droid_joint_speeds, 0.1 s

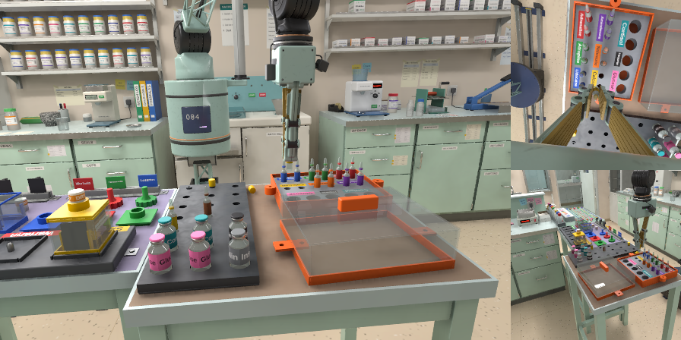R joints -21 53 94 -2 34 -67, 810 287 123, -1 -2 -100, 100 -1 -1, 15. Torso joints 264. Base. Camera 1572 137 306, -96 8 -29, 9 100 -3

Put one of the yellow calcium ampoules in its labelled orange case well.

[-0.07, 0.16, -0.13, -0.01, -0.04, 0.08, 0.94, 0.000, 0.000, 0.000, 0.00]
